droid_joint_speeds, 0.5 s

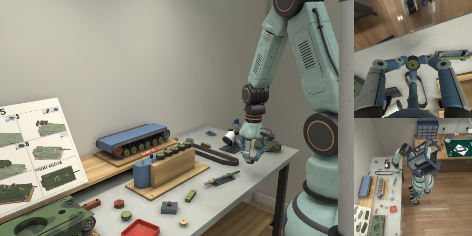R joints 32 12 139 10 23 -74, 252 -168 71, 0 0 -100, 83 56 0, 26, tips 0 -21 146, 18 10 146, -19 11 146. Torso joints 277. Base. Camera -70 825 530, 53 -80 -28, -83 -55 0

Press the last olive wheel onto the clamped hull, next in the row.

[-0.57, -0.12, -0.29, -0.20, 0.39, 0.73, 0.92, 0.000, 0.004, -0.001, -0.005, -0.002, -0.004, 0.004, -0.002, -0.002, 0.000, 0.000, 0.000, 0.000]
